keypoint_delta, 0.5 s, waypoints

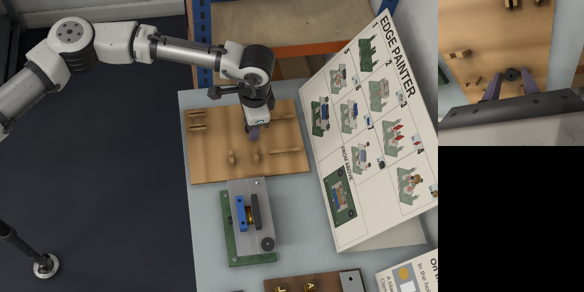R 68 996 617, 0 100 -1, -20 1 98, 42. Base. Camera 1017, -1 87 49, 100 1 0

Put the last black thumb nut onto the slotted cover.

R500500500494501527505500474 B500500500
